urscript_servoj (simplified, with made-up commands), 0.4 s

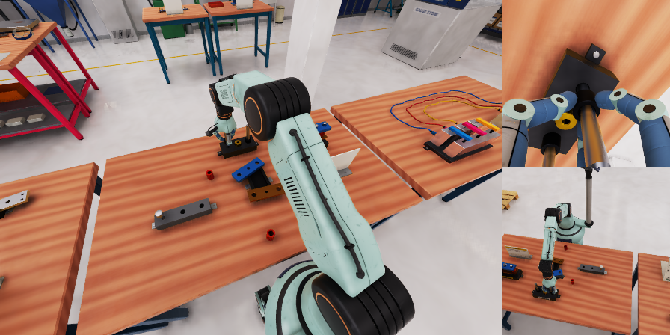R joints -7 48 64 -1 55 8, 665 76 80, 13 0 -99, 99 -1 13, 23, tips 0 -19 146, 17 9 146, -17 9 145. Torso joints 312. Base. Head -20 52. Camera 40 184 658, 58 -21 -78, -35 -94 0
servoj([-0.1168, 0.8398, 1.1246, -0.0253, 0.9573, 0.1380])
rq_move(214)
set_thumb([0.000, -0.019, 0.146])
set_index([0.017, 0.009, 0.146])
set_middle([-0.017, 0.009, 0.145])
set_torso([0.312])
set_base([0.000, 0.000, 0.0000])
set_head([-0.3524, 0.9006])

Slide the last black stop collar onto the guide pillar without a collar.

servoj([-0.1169, 0.8697, 1.1386, -0.0260, 0.9119, 0.1393])
rq_move(237)
set_thumb([0.000, -0.020, 0.146])
set_index([0.018, 0.009, 0.146])
set_middle([-0.018, 0.009, 0.145])
